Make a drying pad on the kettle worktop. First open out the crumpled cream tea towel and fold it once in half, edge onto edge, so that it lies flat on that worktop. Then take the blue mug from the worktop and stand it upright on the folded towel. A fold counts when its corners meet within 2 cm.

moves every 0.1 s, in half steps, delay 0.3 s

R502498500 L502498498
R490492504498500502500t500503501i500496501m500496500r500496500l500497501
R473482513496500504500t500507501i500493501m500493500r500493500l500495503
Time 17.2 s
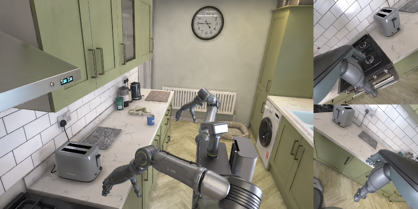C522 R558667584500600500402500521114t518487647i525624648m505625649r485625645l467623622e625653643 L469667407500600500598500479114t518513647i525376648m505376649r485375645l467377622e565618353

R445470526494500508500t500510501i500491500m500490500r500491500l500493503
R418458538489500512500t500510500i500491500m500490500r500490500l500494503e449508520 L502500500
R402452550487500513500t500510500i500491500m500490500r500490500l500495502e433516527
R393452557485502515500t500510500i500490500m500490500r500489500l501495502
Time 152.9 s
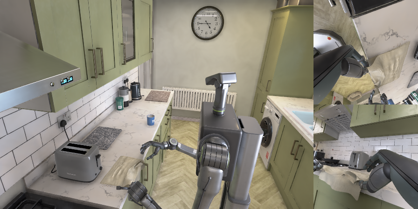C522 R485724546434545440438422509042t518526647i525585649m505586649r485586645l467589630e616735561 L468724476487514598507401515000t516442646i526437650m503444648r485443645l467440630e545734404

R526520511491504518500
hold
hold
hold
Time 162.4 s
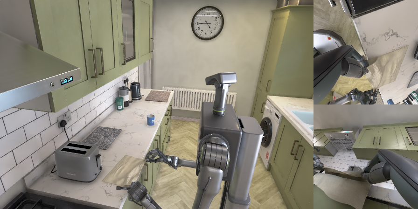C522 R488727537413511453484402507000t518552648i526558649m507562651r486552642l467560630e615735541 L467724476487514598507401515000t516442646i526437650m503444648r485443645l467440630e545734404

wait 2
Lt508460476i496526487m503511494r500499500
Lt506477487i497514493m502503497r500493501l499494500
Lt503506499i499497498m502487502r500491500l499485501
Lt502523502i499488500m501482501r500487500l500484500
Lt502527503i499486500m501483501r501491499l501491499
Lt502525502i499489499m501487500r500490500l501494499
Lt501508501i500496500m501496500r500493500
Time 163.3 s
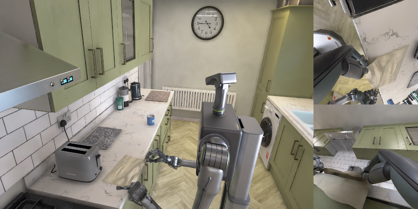C522 R488727537413511453484402507000t518552648i526558649m507562651r486552642l467560630e615735541 L468724476487514598507401515000t516448645i526431649m504434649r485433645l466427631e545734404

Lt500499500i500501500
Lm500501500
Lt500497500
hold
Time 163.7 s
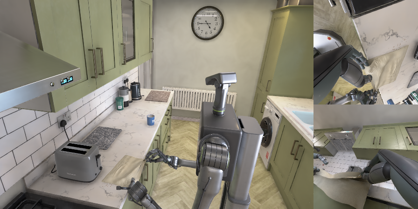C522 R488727537413511453484402507000t518552648i526558649m507562651r486552642l467560630e615735541 L467724476487514598507401515029t518468648i525422649m505422649r485423644l467421630e545734404

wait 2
L504498490
L509498476
L514496459
L516490447
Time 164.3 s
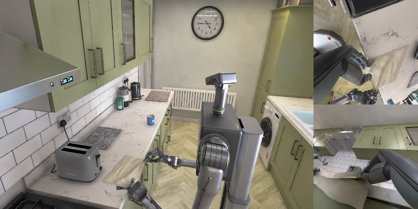C522 R488727537413511453484402507000t518552648i526558649m507562651r486552642l467560630e615735541 L468724476487514598507401515025t518465648i525423649m505423649r485423644l467421630e545734403

L511472442496504506500
L502454448491510512500
L485440467487516517500
L468436491483522523500
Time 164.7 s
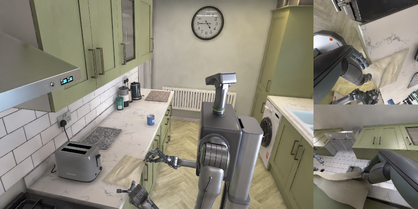C522 R488727537413511453484402507000t518552648i526558649m507562651r486552642l467560630e615735541 L469723469486514598507401515025t518465648i525423649m505423649r485423644l467421630e547733396

L451436512479526527500
L443440526477528529500
L440446535477528531500
L440456543477526531500
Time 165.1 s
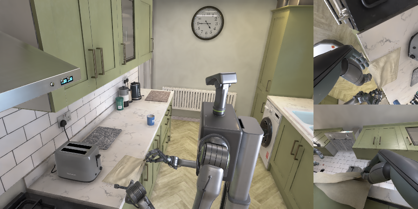C522 R488727537413511453484402507000t518552648i526558649m507562651r486552642l467560630e615735541 L465714465495522597521405522025t518465648i525423649m505423649r485423644l467421630e534726385

L444466554477526533500
L447476562477526531500
L451488572477528531500
L454500580477528531500
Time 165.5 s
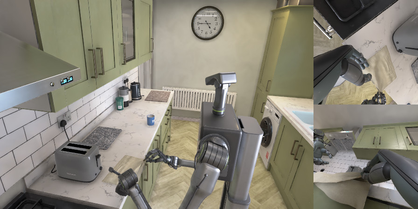C522 R487727537413511453484402507000t518552648i526558649m507562651r486552642l467560630e615735541 L457707470504533594539412529025t518465648i525423649m505423649r485423644l467421630e521723392

L456508584477528533500
L460512588475526533500
L460514588475526533500
L462518588475526531500
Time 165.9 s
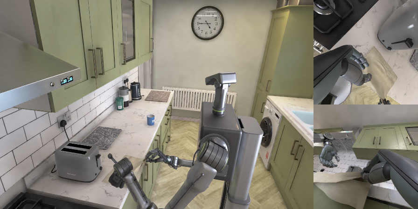C522 R487727537413511453484402507000t518552648i526558649m507562651r486552642l467560630e615735541 L448707482513548587561427532025t518465648i525423649m505423649r485423644l467421630e510723417

L464524583479522527500
L467530573483518523500
L474538555489512518500
L480542537494506510500
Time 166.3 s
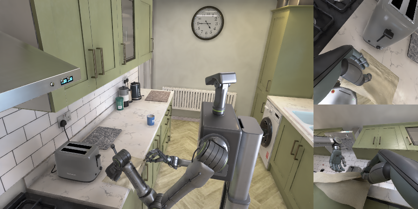C522 R488727537413511453484402507000t518552648i526559649m507562651r486552642l467560630e615735541 L441710496516562577577443530025t518465648i525423649m505423649r485422644l467421630e510721439

L487540523
L491534514
R502498498 L498520508
L500510504
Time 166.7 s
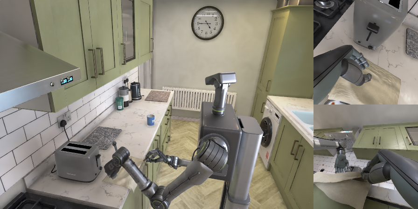C522 R488727537413511453484402507000t518552648i526559649m507562651r486552642l467560630e615735541 L437717504516567573582450528025t518465648i525423649m505423649r485422644l467421630e513721447

hold
hold
hold
hold
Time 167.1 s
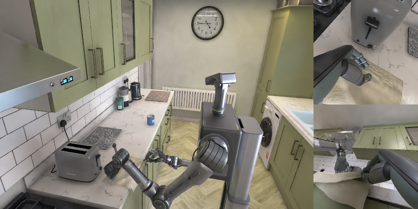C522 R488727537413511453484402507000t518552648i526559649m507562651r486552642l467560630e615735541 L436720505516567573582450528025t518465648i525423649m505423649r485422644l467421630e515721448

hold
L502500498
L502504498
L502506498
L502508498
L502510500
L502512500
hold
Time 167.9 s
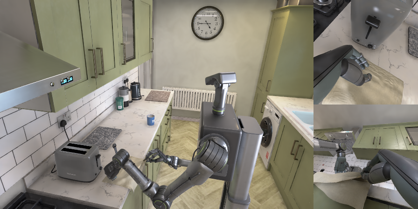C522 R488727537413511453484402507000t518552648i526559649m507562651r486552642l467560630e615735541 L436721505516567573582450528025t518465648i525423649m505423649r485422644l467421630e515722448

L502498498
Lr500499501
Ll500498500
hold
